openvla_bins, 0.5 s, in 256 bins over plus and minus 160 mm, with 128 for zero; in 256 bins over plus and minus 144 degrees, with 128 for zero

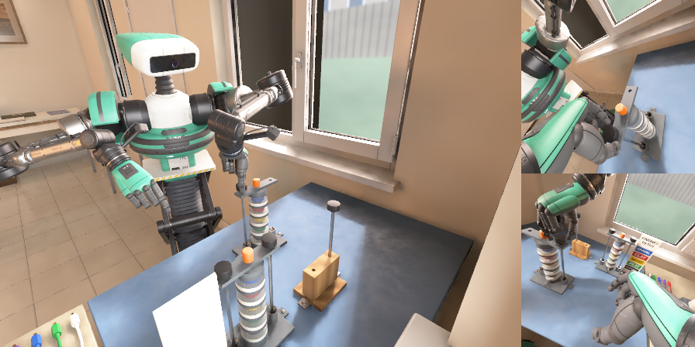R -272 80 710, 29 76 58, 67 26 -69, 49, tips 15 3 124, 15 90 125, 6 44 75, -10 40 66, -22 39 59. L -51 30 740, 4 91 41, 1 41 -91, 20, tips 16 -22 124, 16 -70 125, 7 -45 63, -10 -43 56, -22 -42 51. Base. Camera 583, -5 -91 -41

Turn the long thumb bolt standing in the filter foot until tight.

128 128 128 128 128 128 129 128 128 128 128 128 128 128 128 128 128 128 128 128 128 128 146 95 125 129 103 110 126 127 140 128 128 115 128 128 129 134 128 131 132 128 129 132 128 128 128
